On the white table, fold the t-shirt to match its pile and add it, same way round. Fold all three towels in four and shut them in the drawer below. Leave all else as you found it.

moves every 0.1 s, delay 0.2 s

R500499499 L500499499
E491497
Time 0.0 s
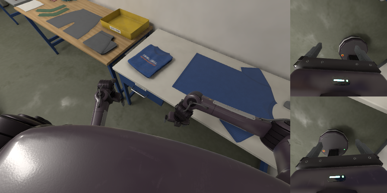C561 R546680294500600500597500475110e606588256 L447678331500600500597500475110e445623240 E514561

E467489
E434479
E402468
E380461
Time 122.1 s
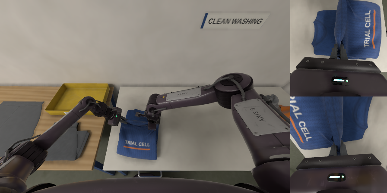C550 R512679330502599516513484598009e567565302 L468678336556582506486516402007e402604266 E500550

R502515514497500500500 L502516514497500501500
R503514513497500500500 L502514513497500501500
R502509507 L501508507
R502502502
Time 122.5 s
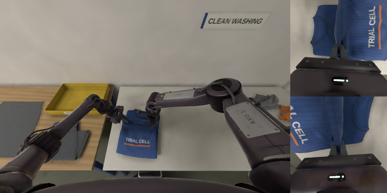C550 R512686337502599510513490599009e562570301 L469686343556583501486511402007e412603276 E500550

hold
R501498498
hold
hold
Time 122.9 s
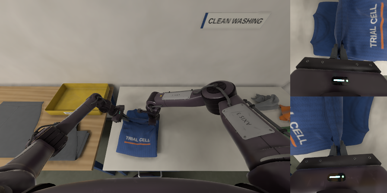C550 R513687338501600509513491599009e561571301 L469687344556583501487510401007e413603276 E500550

hold
L501498499
Re497501501 Le502502503
hold
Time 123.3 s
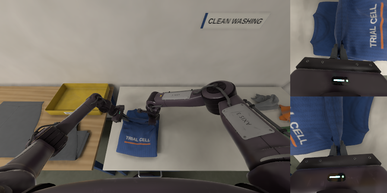C550 R513687338501600509513491599009e561571301 L469687344556583501487510401007e413602276 E500550

Re500503501 Le499507502
R501498499e502505502 Le498509502
Re503506501 Le497511502
Re503506501 L501497499e497511502
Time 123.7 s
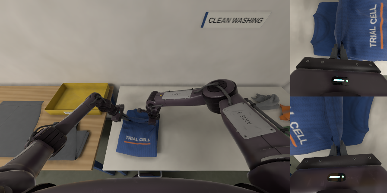C550 R513684338502600509513490599009e562569302 L469684344556583501487510401007e411603276 E500550

Re503507501 Le497512502
Re503508501 Le497513502
R501498499e503508501 Le497514503
Re503509501 Le497515503
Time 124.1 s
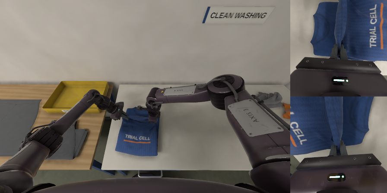C550 R513677338501600510513490599009e565564302 L469676344556583501487510401007e408601275 E500550

Re503509501 Le497515503
Re503510501 Le498515503
Re502509500 Le498514504
Re502509500 Le498514504
